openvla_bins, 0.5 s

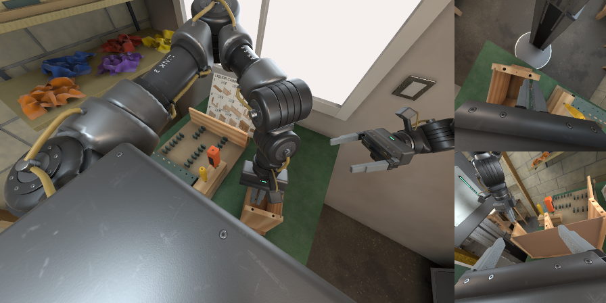R 339 6 439, -94 21 27, 8 -63 77, 110. L 84 140 445, -8 78 62, -97 -21 15, 6. Base. Head 34 55. Camera 761, 0 -57 -82

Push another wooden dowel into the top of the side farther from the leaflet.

128 128 128 128 128 128 254 123 143 120 127 131 132 0 128 128 128 128 128
